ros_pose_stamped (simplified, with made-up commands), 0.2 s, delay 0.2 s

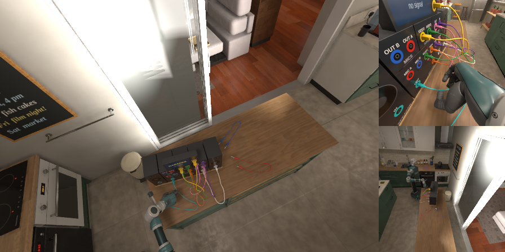R 694 -247 999, 49 28 -83, 48 -87 -2, 14, tips 17 26 106, 17 67 108, 7 43 74, -10 41 66, -21 39 59. Base. Camera 531 -597 2213, 49 23 -84, 22 -97 -14
pose: {position: {x: 0.6939, y: -0.2471, z: 0.9990}, orientation: {x: -0.926, y: -0.237, z: -0.283, w: 0.081}}
gripper: {position: 0.0140}
thumb: {thumb_x: 0.0169, thumb_y: 0.0264, thumb_z: 0.1062}
index: {index_x: 0.0172, index_y: 0.0673, index_z: 0.1077}
middle: {middle_x: 0.0066, middle_y: 0.0435, middle_z: 0.0744}
ring: {ring_x: -0.0097, ring_y: 0.0405, ring_z: 0.0664}
little: {little_x: -0.0213, little_y: 0.0393, little_z: 0.0593}
base: {forward: 0.0000, left: 0.0000, turn_left: 0.000}

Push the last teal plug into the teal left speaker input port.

pose: {position: {x: 0.6686, y: -0.2383, z: 1.0021}, orientation: {x: -0.876, y: -0.382, z: -0.268, w: 0.120}}
thumb: {thumb_x: 0.0168, thumb_y: 0.0264, thumb_z: 0.1062}
index: {index_x: 0.0174, index_y: 0.0680, index_z: 0.1079}
middle: {middle_x: 0.0066, middle_y: 0.0433, middle_z: 0.0740}
ring: {ring_x: -0.0097, ring_y: 0.0406, ring_z: 0.0665}
little: {little_x: -0.0208, little_y: 0.0395, little_z: 0.0585}
base: {forward: 0.0001, left: 0.0000, turn_left: 0.000}
